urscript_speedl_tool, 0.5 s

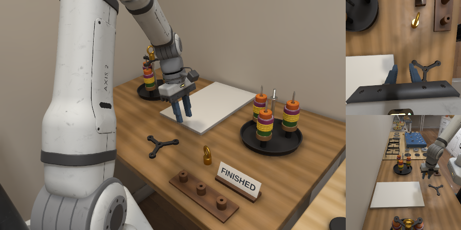R -14 444 714, 12 99 -11, -71 1 -70, 31. Base. Camera 1393, -6 52 85, 99 11 0

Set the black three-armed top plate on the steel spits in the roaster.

speedl(in_tool([-0.124, 0.144, 0.048, 0.00, -0.25, 0.17]), a=5)
rq_move(183)
set_base([0.000, 0.000, 0.000])
